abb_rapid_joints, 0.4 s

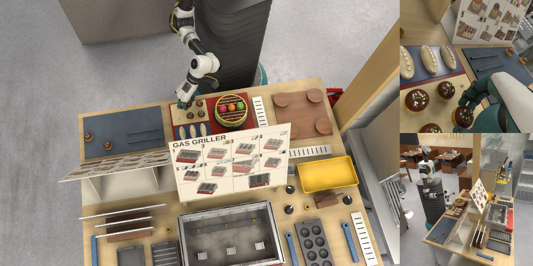R joints -1 20 107 -15 -92 68, 384 -418 59, 0 0 -100, 38 -93 0, 28, tips 15 24 124, 24 67 125, 6 67 125, -10 42 56, -22 41 51. Torso joints 413. Base. Camera 1090 -641 1538, -35 13 -93, 41 91 -2
MoveAbsJ [-0.9,19.6,106.5,-15.2,-91.7,68.2], vmax, fine, tool0;
g_MoveTo 28.0;
Set_thumb [14.7,24.3,124.1];
Set_index [24.3,67.1,125.2];
Set_middle [5.8,67.5,125.4];
Set_ring [-9.9,42.4,56.1];
Set_little [-21.7,41.2,51.2];
Set_torso [413.5];
Set_base [0.0,0.0,0.0];

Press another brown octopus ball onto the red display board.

MoveAbsJ [-1.3,19.2,105.5,-15.5,-90.4,68.7], vmax, fine, tool0;
g_MoveTo 13.5;
Set_thumb [15.0,41.2,119.2];
Set_index [23.1,58.7,123.1];
Set_middle [5.8,60.4,122.5];
Set_ring [-10.6,43.2,56.1];
Set_little [-21.6,41.9,51.3];
Set_base [0.0,0.1,0.0];
